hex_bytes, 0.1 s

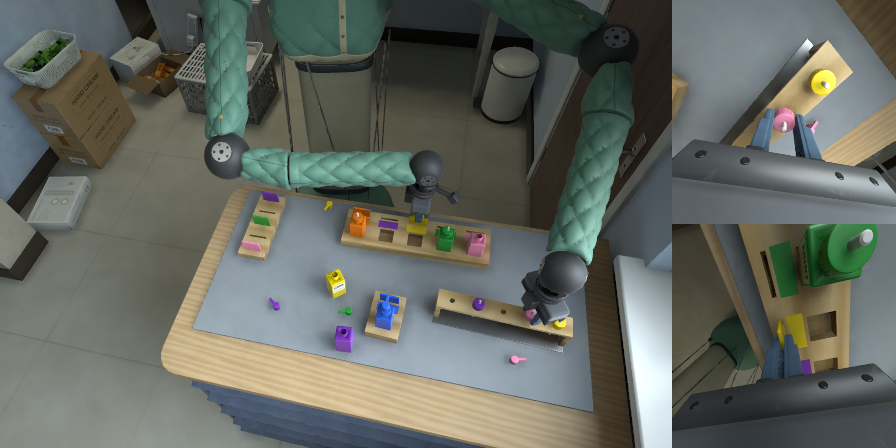R 178 1088 764, 0 100 0, -23 0 -97, 4. L 412 1058 450, 0 100 0, 23 0 -97, 27. Base. Camera 1159, -4 82 57, 100 5 0

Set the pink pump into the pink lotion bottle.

7FF804823800800800FFF8037FD76B800800800D0C800800800
